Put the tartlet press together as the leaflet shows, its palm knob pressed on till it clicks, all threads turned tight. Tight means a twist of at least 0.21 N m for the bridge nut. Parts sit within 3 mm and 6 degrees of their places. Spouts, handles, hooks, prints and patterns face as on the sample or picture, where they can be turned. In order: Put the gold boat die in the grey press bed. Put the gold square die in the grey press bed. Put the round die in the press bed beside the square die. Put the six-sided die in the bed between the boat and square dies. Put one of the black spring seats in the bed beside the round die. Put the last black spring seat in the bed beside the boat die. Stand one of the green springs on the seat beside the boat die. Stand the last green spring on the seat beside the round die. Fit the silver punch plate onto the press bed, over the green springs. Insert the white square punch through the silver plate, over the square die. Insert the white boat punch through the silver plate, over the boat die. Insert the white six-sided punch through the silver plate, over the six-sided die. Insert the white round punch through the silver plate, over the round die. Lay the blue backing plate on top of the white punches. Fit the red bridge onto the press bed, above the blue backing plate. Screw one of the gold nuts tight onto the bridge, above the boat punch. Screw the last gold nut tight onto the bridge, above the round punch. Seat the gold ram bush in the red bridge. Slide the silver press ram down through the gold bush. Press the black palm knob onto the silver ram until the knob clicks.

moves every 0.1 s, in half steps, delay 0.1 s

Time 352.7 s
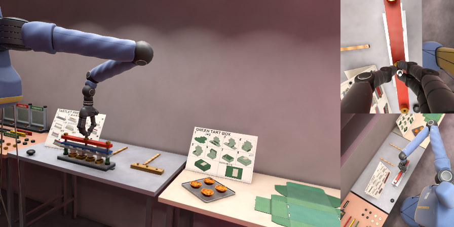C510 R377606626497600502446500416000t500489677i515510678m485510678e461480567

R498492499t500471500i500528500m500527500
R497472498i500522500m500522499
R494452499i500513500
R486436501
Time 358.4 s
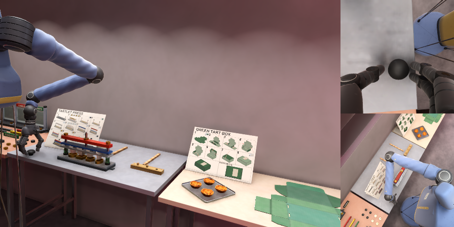C510 R280646643500600500447500415060t500458677i515540678m485540678e375515660

Rt500505500i500495500m500495500
Rt500505500i500495500m500495500
Rt500505500i500495500m500495500
Rt500501500i500499500m500495500
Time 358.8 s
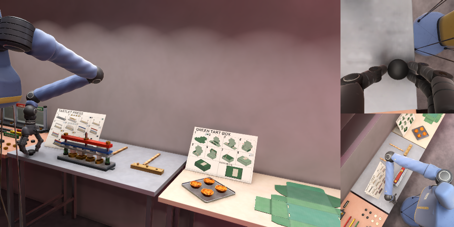C510 R280646643500600500447500415049t500464677i515535678m485535678e375515660

Rt500513497i500490498m500491498
Rt500526491i500480494m500481494
Rt500537484i500472490m500473490
Rt500535485
Rt500535485i500471490m500472490
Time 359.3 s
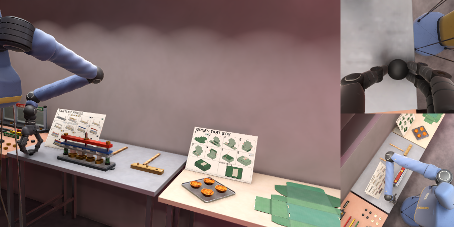C510 R280646643500600500447500415042t500468676i515532678m485532678e375515660

hold
hold
R498476499
R501452498e509464508
R516432496e525446505
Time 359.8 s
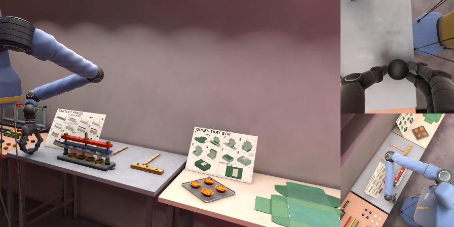C510 R280643643500600501447500415042t500468676i515532678m485532678e375514660

R535422492e546440497
R551418493e563434488
R559420490e568432482
R563420491e572430475
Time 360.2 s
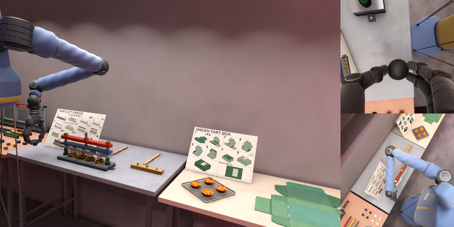C510 R287628642500600501447501415042t500468676i515532678m485532678e384501660

R564424489e579434468
R570430488e583440458
R576436489e588440449
R580442486e594446439
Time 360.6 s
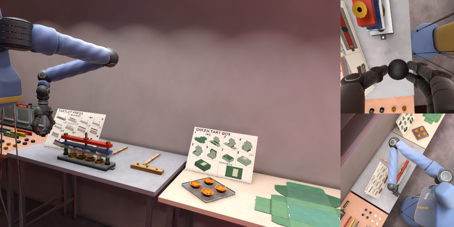C510 R304610640500600501447501415042t500468676i515532678m485532678e400486654

R583448486498500499500e595452428
R587454486e599456419
R589458487e594458411
R590462485e593466401
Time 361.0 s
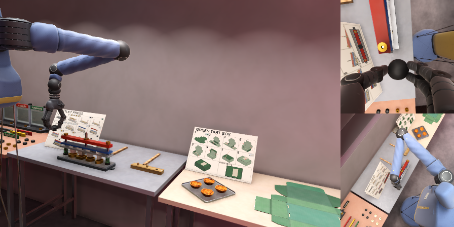C510 R324600637499600501447500415042t500468676i515532678m485532678e420475639

R590464485498500499500e587468395
R591466486e585470387
R592466485e580476380
R592466485e573482376
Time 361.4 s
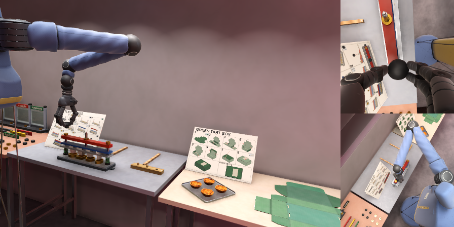C510 R345592634499600500447500415042t500468676i515532678m485532678e439467616

R590472485e567486374
R582484487e550494390
R567502488e538504411
R536518493
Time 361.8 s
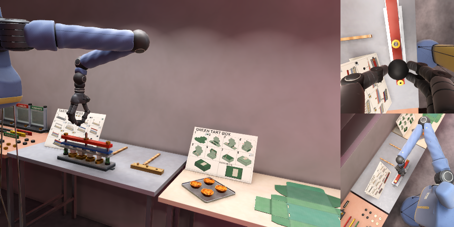C510 R362588631499600500447500415042t500468676i515532678m485532678e453464591

R510526499
R496518500
R496504500
hold
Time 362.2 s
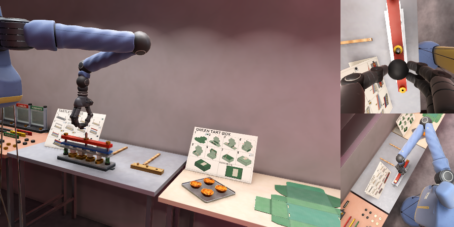C510 R367592631500600500447500415042t500468676i515532678m485532678e455466586

R498496496
hold
hold
R503500495494500494500
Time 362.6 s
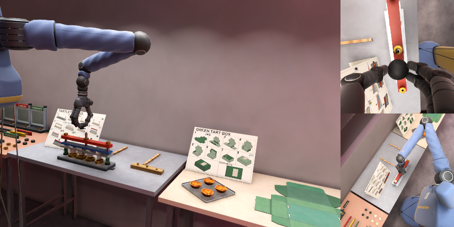C510 R368592631500600500447500415042t500468676i515532678m485532678e455466586

R513500489491500488500
R520502486490500482500
R523502484489500480500
R518506485491500483500e480486542
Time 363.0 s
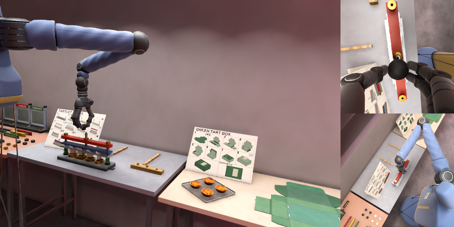C510 R371593629507600494447499415042t500468676i515532678m485532678e453465592

R513508489494500490500e483484529
R506506494496500495500e492488514
R500502496e493488508
R500500496
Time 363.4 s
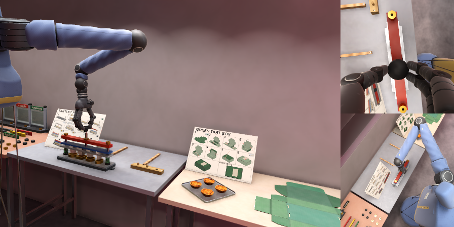C510 R375595626515598489447499415042t500468676i515532678m485532678e449462600

R500498496
R501498494
R503498495
R503498495502500501500
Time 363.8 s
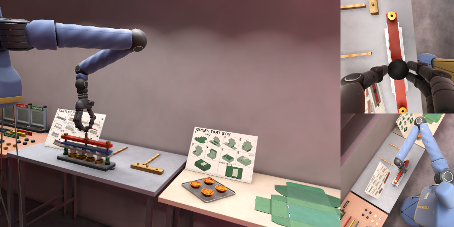C510 R375596626515598489447499415042t500468676i515532678m485532678e449461600

R503498495506500506500
R500498496509500512500e541524415
R500500496510500518500
R500500496510500518500
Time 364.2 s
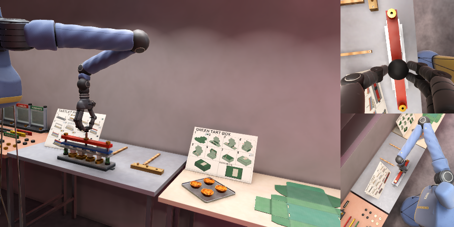C510 R376596625509599494447499415042t500468676i515532678m485532678e453464590

R498498499510500515500
R496496500507500509500
hold
hold
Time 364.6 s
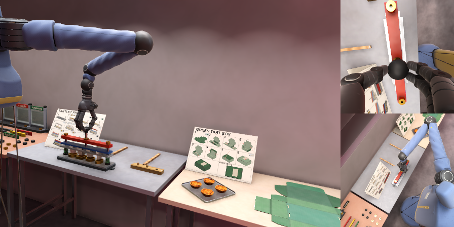C510 R376596625500600499447499415042t500468676i515532678m485532678e459467575

hold
hold
R498502496
R497508498
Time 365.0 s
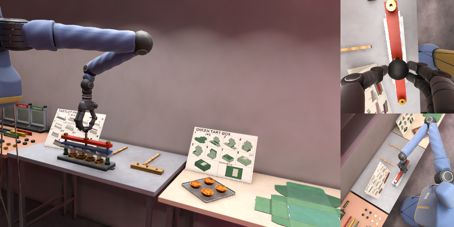C510 R376596625500600499447499415042t500468676i515532678m485532678e459467575

R498508499
R498508499
R497510498
R497514498
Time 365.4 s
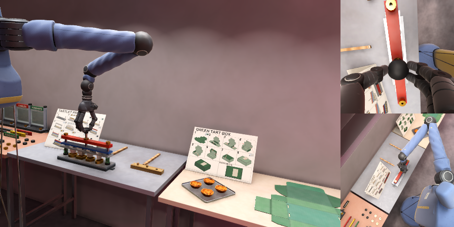C510 R376598625500600499447500415041t500468676i515532678m485532678e459468575

R497518498
R497522498
R498526496
R498528496
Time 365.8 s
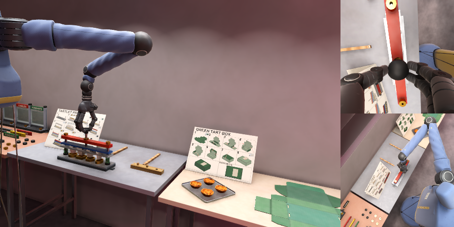C510 R376598626500600500447500415041t500469675i515532677m485532677e459468575

R498530496
hold
hold
R498518496
R498508496
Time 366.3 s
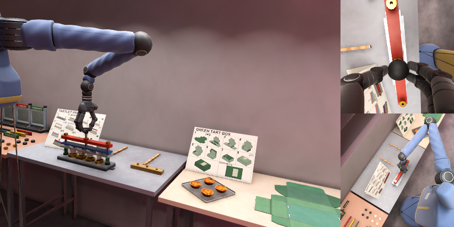C510 R376598626500600500447500415041t500469675i515532677m485532677e459468575

R498500496
R496494495
hold
R495496497
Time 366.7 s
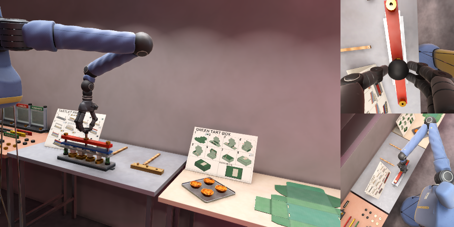C510 R376598626500600499447499415042t500469675i515532677m485532677e459468575

hold
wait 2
R498500499t500527491i500478494m500479494
Rt500509498i500492499m500493499
R497498498t500499500i500501500m500501500
